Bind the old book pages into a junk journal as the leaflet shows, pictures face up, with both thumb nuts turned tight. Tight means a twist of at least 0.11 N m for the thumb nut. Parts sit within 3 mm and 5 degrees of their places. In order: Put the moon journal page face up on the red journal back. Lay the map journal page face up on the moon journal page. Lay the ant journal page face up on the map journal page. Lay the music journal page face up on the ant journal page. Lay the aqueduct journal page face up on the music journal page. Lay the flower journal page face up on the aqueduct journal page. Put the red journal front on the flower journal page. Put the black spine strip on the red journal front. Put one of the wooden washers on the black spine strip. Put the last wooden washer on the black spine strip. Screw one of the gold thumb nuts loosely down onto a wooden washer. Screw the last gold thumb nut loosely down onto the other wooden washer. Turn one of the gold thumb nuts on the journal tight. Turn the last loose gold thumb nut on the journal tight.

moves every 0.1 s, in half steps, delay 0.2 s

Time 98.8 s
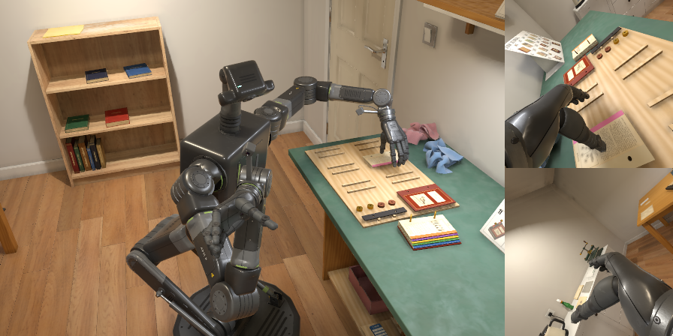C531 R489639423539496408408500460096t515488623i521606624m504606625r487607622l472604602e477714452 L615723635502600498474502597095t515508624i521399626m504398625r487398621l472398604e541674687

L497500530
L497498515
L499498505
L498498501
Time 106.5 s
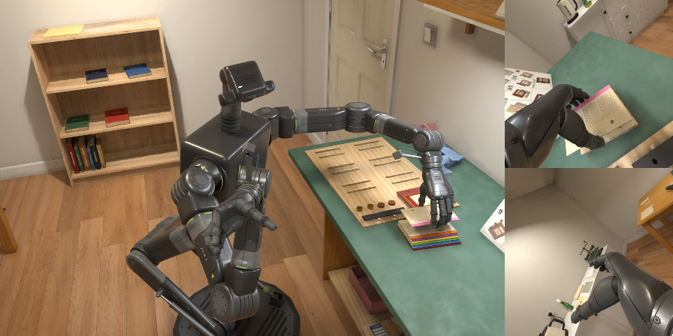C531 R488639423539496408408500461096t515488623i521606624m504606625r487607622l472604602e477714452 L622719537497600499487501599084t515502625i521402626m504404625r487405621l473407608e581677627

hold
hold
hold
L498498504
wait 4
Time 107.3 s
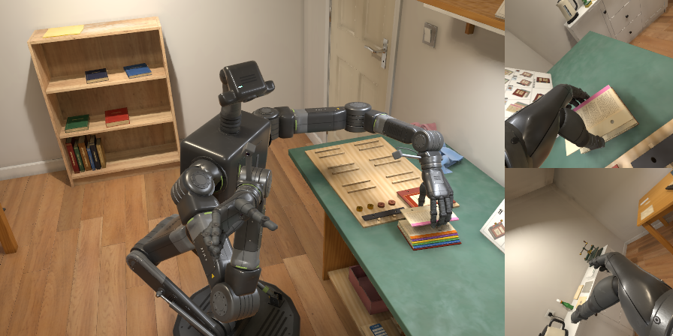C531 R488639423539496408408500461096t515488623i521606624m504606625r487607622l472604602e477714452 L622719537497600499487501599084t515502625i521402626m504404625r487405621l473407608e581677627

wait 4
L498504501
L498508501499500503500t500496500
L498510501
L498508501
L498508501r500503501
L499506503
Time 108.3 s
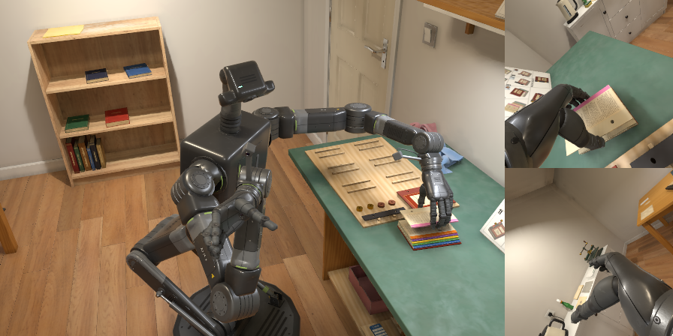C531 R488639423539496408408500461096t515488623i521606624m504606625r487607622l472604602e477714452 L622721537496600499487501599084t516502624i521402626m504404625r487405621l473407608e581678627

L499504503
L499504503r500501500
hold
L498500501
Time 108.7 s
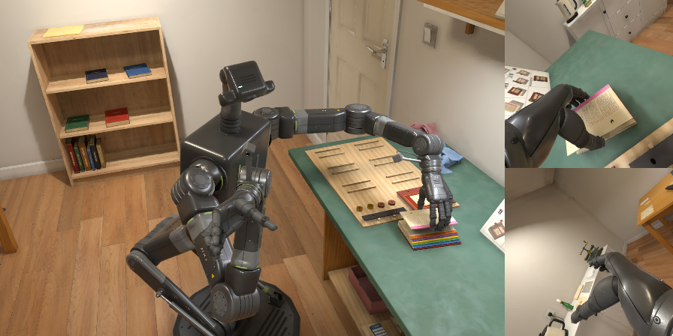C531 R488639423539496408408500461096t515488623i521606624m504606625r487607622l472604602e477714452 L622723537496600499487501599084t516502624i521402626m504404625r487405622l473407608e581679627

hold
hold
L498492501
L498486501t499497501
L498482501
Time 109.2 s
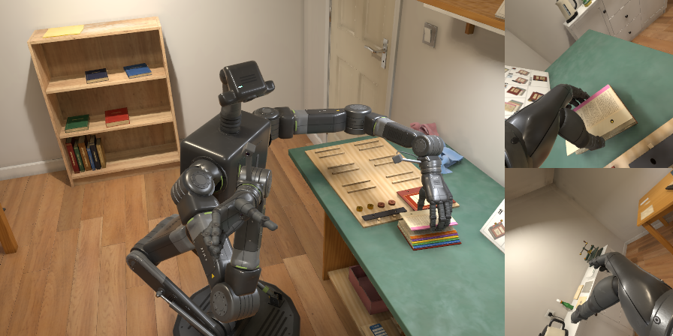C531 R488639423539496408408500461096t515488623i521606624m504606625r487607622l472604602e477714452 L622723537496600498487501599084t516502624i521402626m504404625r487404621l473407608e581680627

L498482501r501502500
L498482501
L498484501t499496500
hold
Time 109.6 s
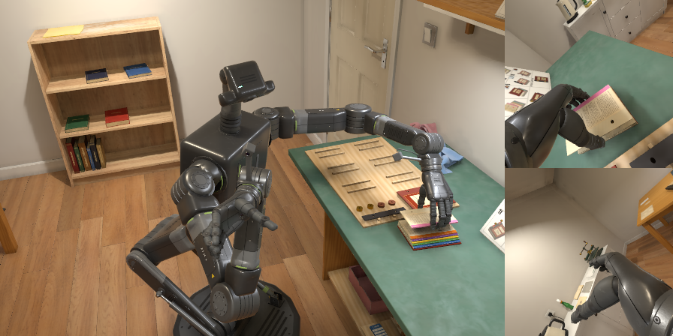C531 R488639423539496408408500461096t515488623i521606624m504606625r487607622l472604602e477714452 L622721537496600499487501599084t516502625i521402626m504404625r487404621l473407608e581679627

hold
hold
hold
hold
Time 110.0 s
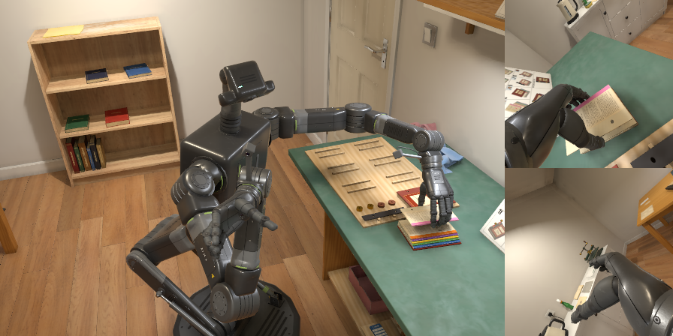C531 R488639423539496408408500461096t515488623i521606624m504606625r487607622l472604602e477714452 L622719537496600499487501599084t515502624i521402626m504404625r488404621l473407608e581678627

L498498501499500498500
hold
L498498501499502498500
Lr500502500
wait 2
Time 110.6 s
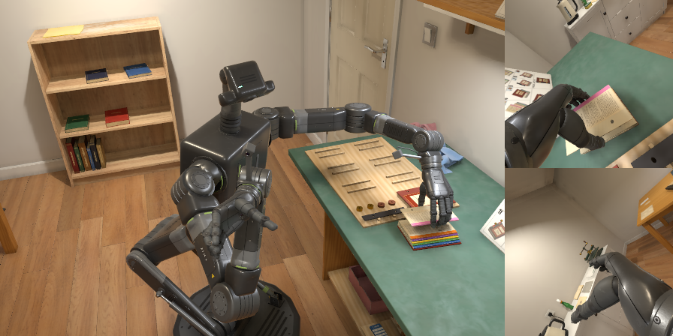C531 R488639423539496408408500461096t515488623i521606624m504606625r487607622l472604602e477714452 L622719537497600498488502599084t515502624i521402626m504404625r488404621l473407608e581678628

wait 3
L498502504
L498508504500498500500t500496501
L498510501
L500508500
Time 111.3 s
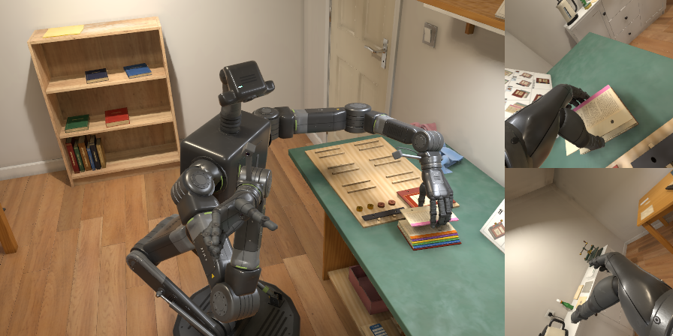C531 R488639423539496408408500461096t515488623i521606624m504606625r487607622l472604602e477714452 L621720538497600498487502599084t516502624i521402626m504404625r487405621l473407608e581679628

L498504501
L498502501
L497500502
hold
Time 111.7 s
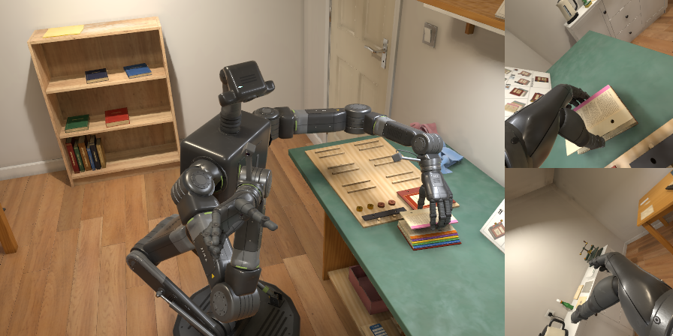C531 R488639423539496408408500461096t515488623i521606624m504606625r487607622l472604602e477714452 L622722537497600498487502599084t516502625i521402626m504404625r487405621l473407608e581679628

L498500501
hold
hold
Lt499497500
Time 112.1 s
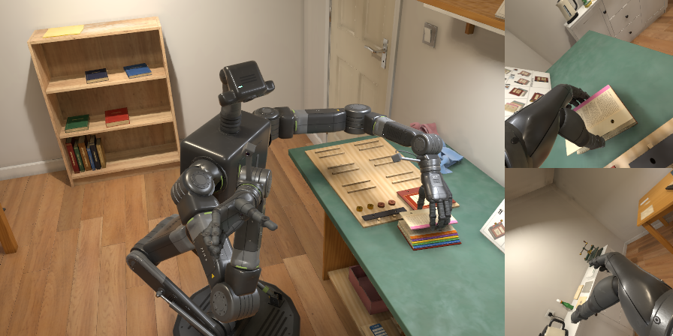C531 R488639423539496408408500461096t515488623i521606624m504606625r487607622l472604602e477714452 L621722537497600498487502599084t516502625i521402626m504404625r487405621l473407608e581679628

L498498501
L500498500
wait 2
L499500503
hold
L498498504
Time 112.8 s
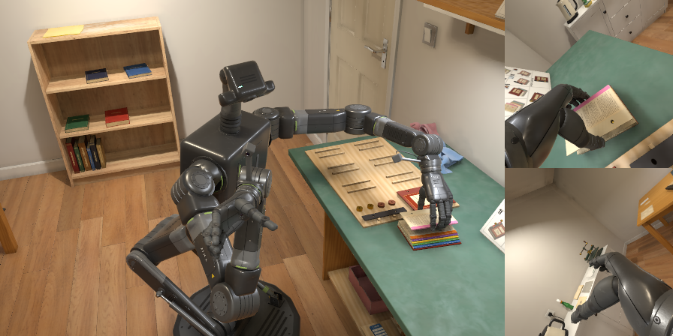C531 R488639423539496408408500461096t515488623i521606624m504606625r487607622l472604602e477714452 L622723537497600498487502599084t516502624i521402626m504404625r487405621l473407608e581680628

hold
L497498502
hold
L496500500
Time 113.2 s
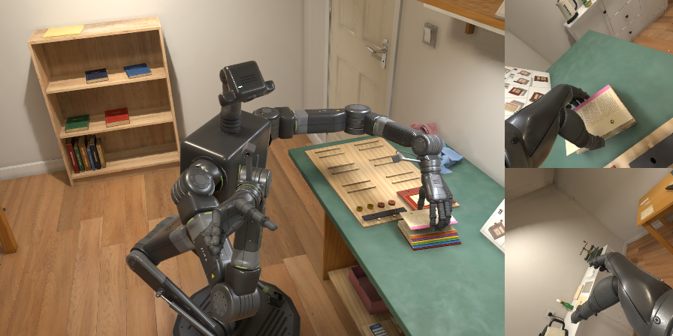C531 R488639423539496408408500461096t515488623i521606624m504606625r487607622l472604602e477714452 L622723538497600498487502599084t516502624i521402626m504404625r487405621l473407608e581680628

hold
L497498499
L500498500
L502498499
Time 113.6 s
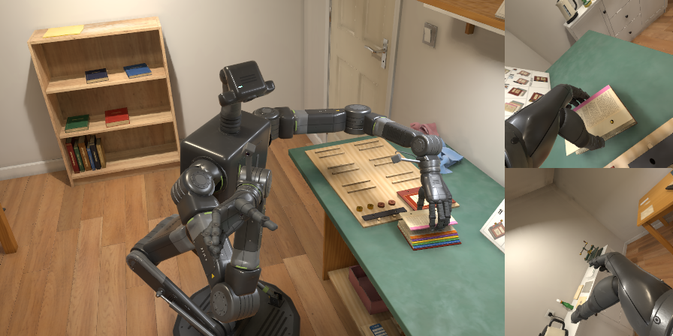C531 R488639423539496408408500461096t515488623i521606624m504606625r487607622l472604602e477714452 L621723537497600498487502599084t515502624i521402626m504404625r487405621l473407608e581680628

hold
L498498501t500496501
L498498504
Lr499502501
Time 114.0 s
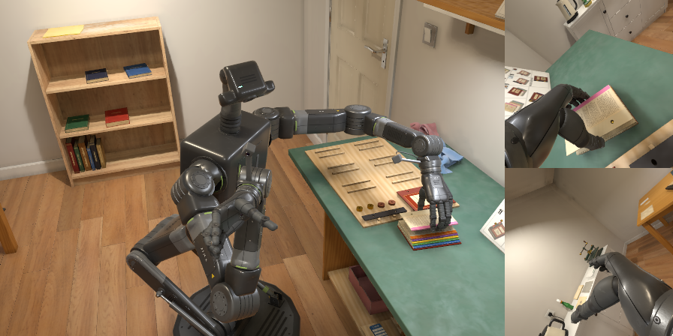C531 R488639423539496408408500461096t515488623i521606624m504606625r487607622l472604602e477714452 L622723537497600498487502599084t515502624i521402626m504404625r487405621l473407608e581680628

hold
L498498501
Lr500501500
hold
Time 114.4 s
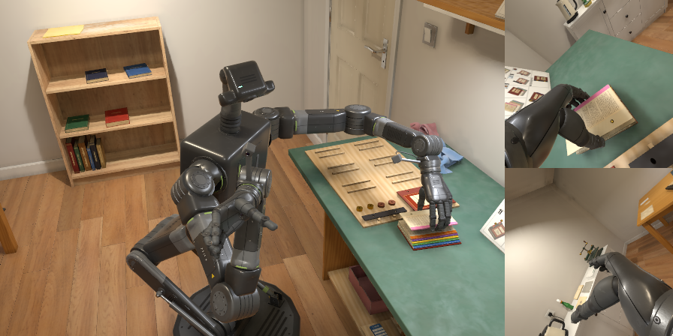C531 R488639423539496408408500461096t515488623i521606624m504606625r487607622l472604602e477714452 L622723537497600498487502599084t516502625i521402626m504404625r486405622l473407608e581680628

hold
L498512501r501501500e501502497
L498526501t500497500l500499500e501506497
L498524501t500499500m500501500r500501500
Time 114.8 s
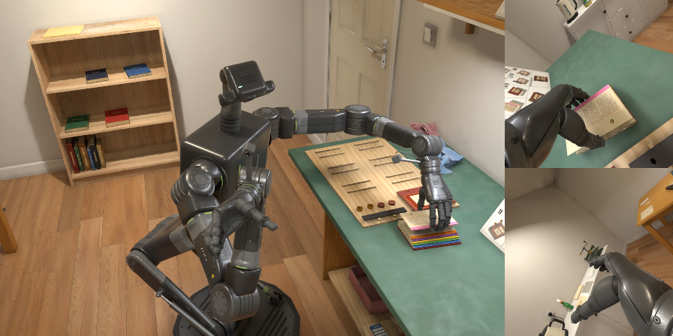C531 R488639423539496408408500461096t515488623i521606624m504606625r487607622l472604602e477714452 L622724537497600498487502599084t516502625i521402626m504404625r487404622l473407608e581680628

Lt500501500i500499500m500499500r499500500
Lt500501500i500498500m500498500r499498500l500499500
Lt500502500m500497500r500497500l500498499
Lt500503500i500498499m500497500r500497500l500498499
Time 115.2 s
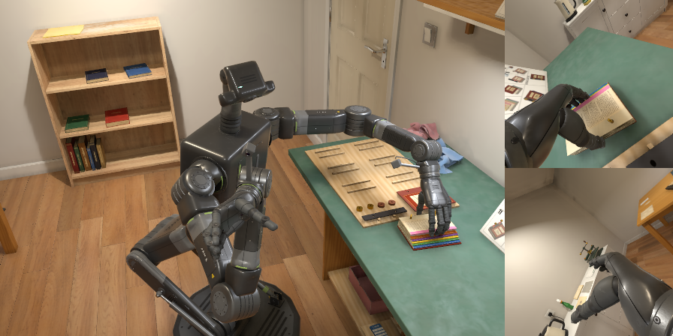C531 R488639423539496408408500461096t515488623i521606624m504606625r487607622l472604602e477714452 L622728537497600498487501599086t516503625i521401626m504403625r486404622l473407608e581681628

Lt500504500m500496500r501495500l500494497
Ll499493497
Lt499502500l499493497
Ll499494497
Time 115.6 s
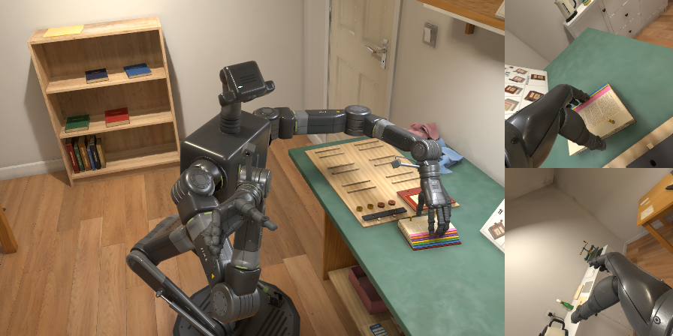C531 R488639423539496408408500461096t515488623i521606624m504606625r487607622l472604602e477714452 L622727537497600498487502599091t516507625i521402627m504399625r487399622l473405607e581681628

hold
hold
L499476503
L500456507t500503499i500492498m500497500r500497500l500496498
L508444533500498500500t500506497i500489496m500493499r500493499l500494496
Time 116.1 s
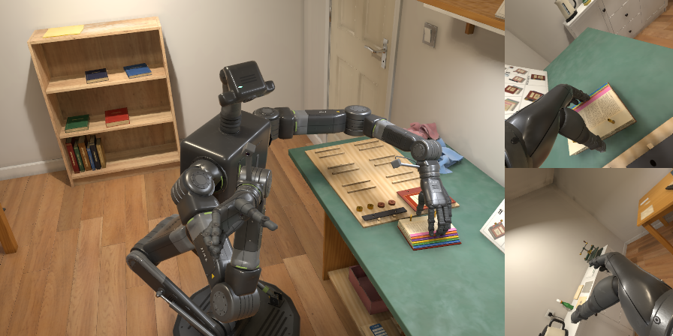C531 R488639423539496408408500461096t515488623i521606624m504606625r487607622l472604602e477714452 L622727537497600498487502599093t515508624i521403627m504398625r487398622l472400605e581681628

L517454560502494499500t500503499i500493498m500497500r500497500l500497498
L527470586501490497500t500507497i500492496m500494498r500494498l499494496
L530488598501490497500t500504498m500497499l500497498e484492567
L531500605502490499500t500509495i500489494m500491495r500491495l499491494e481494567
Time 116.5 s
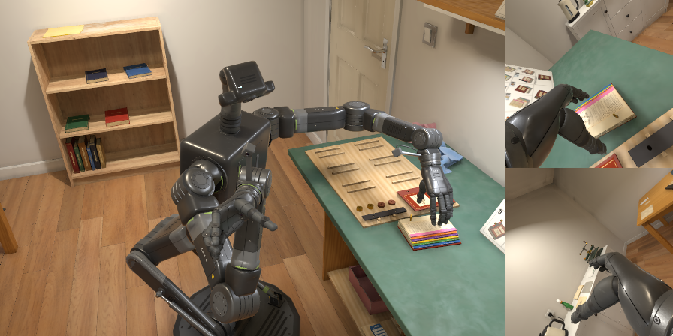C531 R488639423539496408408500461096t515488623i521606624m504606625r487607622l472604602e477714452 L624718545498600498484501599096t515512623i521396625m504393625r487393621l473398603e580677636

L529504601502490499500t498510494i500485492m500491494r500491494l499489492
L527520593503490498500i500487493m500492495
L524534581502490499500i501490493
L517536557502494499500t502501499l500497497
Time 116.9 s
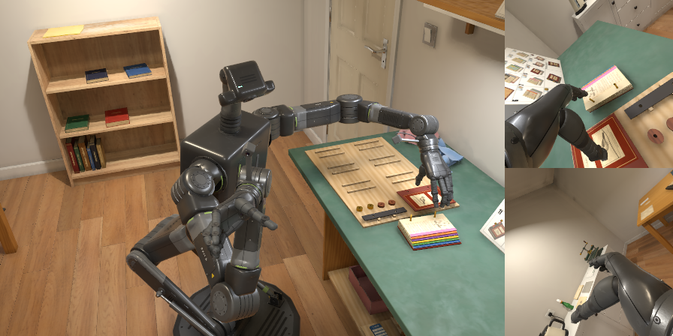C531 R488639423539496408408500460096t515488623i521606624m504606625r487607622l472604602e477714452 L630718566499600499477501597096t514522617i521387621m504384619r487383616l472389597e575677649

L510530536502496499500
L502518515i500501500l500499499
L500510507
L499502503
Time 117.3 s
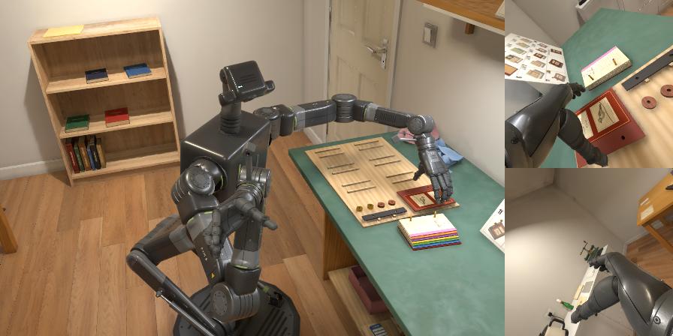C531 R489639423539496408408500461096t515488623i521606624m504606625r487607622l472604602e477714452 L633725576500600500473500596096t515524616i521380616m504381618r487381614l472386595e573680653

Li500501500
hold
hold
hold
hold
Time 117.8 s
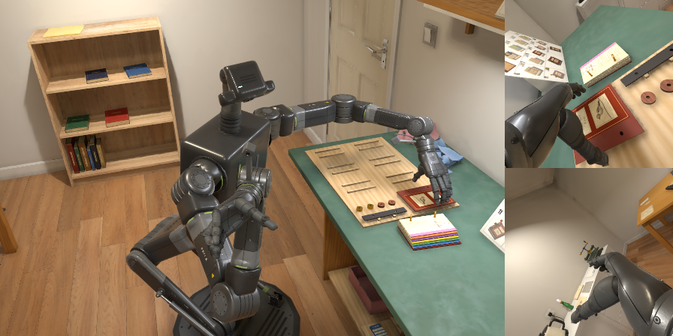C531 R488639423539496408408500461096t515488623i521606624m504606625r487607622l472604602e477714452 L633726577500600500473500596096t515524616i521382616m504381618r487381614l472385594e573680653

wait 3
L496512500
L495526503
L496530505
L498524504
L498516501
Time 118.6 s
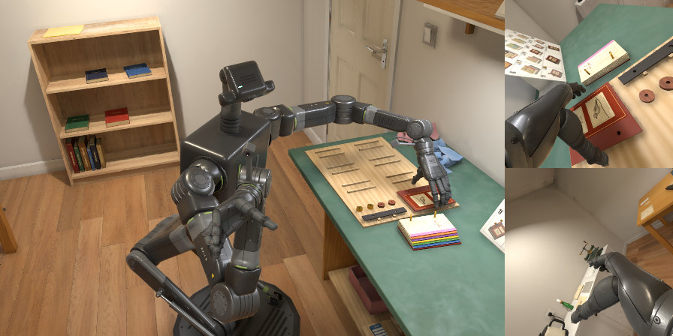C531 R488639423539496408408500461096t515488623i521606624m504606625r487607622l472604602e477714452 L633731578500600500473499596096t515524616i521382616m504381618r487381614l472385594e572682654

L497508499
L497502499
hold
Lt500499501i500502501m500503502r500502502l500503502
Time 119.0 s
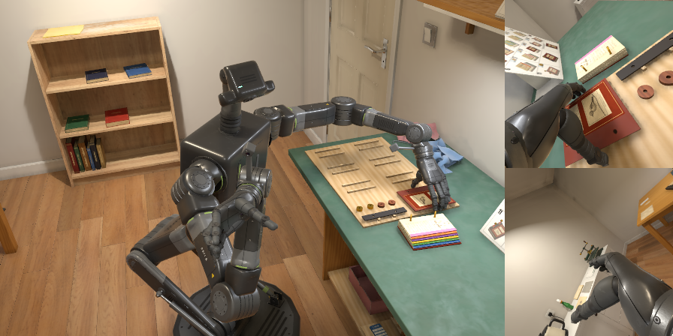C531 R488639423539496408408500461096t515488623i521606624m504606625r487607622l472604602e477714452 L633733578500600500473500596096t515524616i521382616m504381618r487381614l472385594e572683654

Lt500492505i500507505m500505503r500505503l500505504
L498496501t500490506i500509506m500505503r500505503l500505504
Lt500496502i500504503m500505503r500506503l499504503
L498496501t500503498i500500499m500505503r500504503
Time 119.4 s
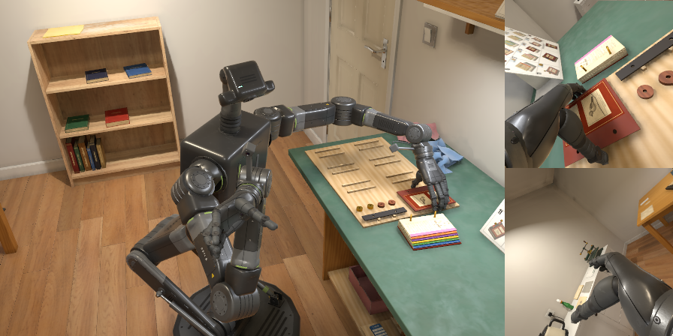C531 R488639423539496408408500461096t515488623i521606624m504606625r487607622l472604602e477714452 L633733578500600500473500596096t515521618i521385619m504384620r487384616l473391599e572683654

Lt500504497m500505503r500502501
Lt500498500i500505502m500501499r500499500l500502501
L498500501500500500500t500497501m500500499r500501500l500499499
Li500505503r501500500
